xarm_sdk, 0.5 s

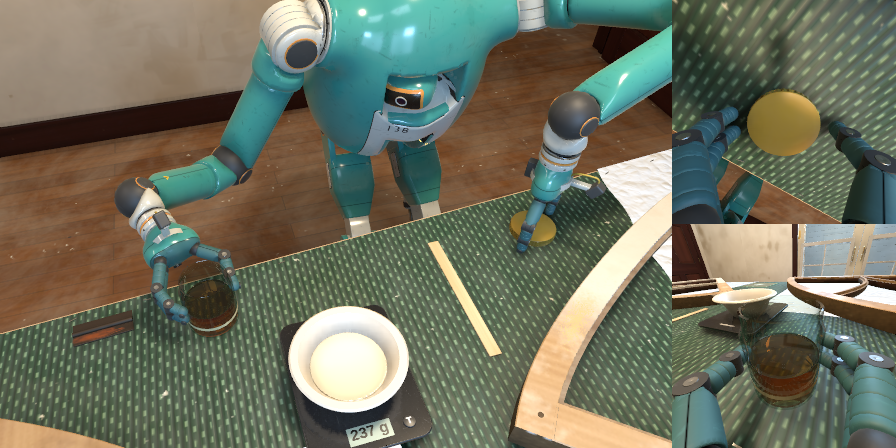R 469 -479 51, 91 38 -17, 39 -92 1, 72, tips 0 -45 145, 12 44 147, -12 43 147. L 442 106 17, -1 0 -100, 65 -76 -1, 100, tips 0 59 145, 12 -58 147, -12 -58 147. Camera 1010 -420 713, -68 19 -71, 27 96 -1
right.set_servo_cartesian([469.0, -479.5, 50.6, 177.8, -80.0, 24.9])
right.set_gripper_position(485)
right.move_thumb(0.0, -45.3, 145.1)
right.move_index(11.5, 43.8, 147.1)
right.move_middle(-11.5, 43.5, 146.9)
left.set_servo_cartesian([442.3, 106.4, 17.3, -179.4, 0.4, 40.7])
left.set_gripper_position(675)
left.move_thumb(0.0, 59.2, 145.4)
left.move_index(11.5, -58.2, 147.0)
left.move_middle(-11.5, -57.7, 146.9)

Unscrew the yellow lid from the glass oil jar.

right.set_servo_cartesian([469.1, -479.5, 50.6, 177.9, -79.9, 24.8])
right.set_gripper_position(850)
right.move_thumb(0.0, -74.4, 145.5)
right.move_index(11.5, 73.4, 146.6)
right.move_middle(-11.5, 73.2, 146.4)
left.set_gripper_position(678)
left.move_thumb(0.0, 59.5, 145.3)
left.move_index(11.5, -58.1, 146.9)
left.move_middle(-11.5, -57.6, 146.8)
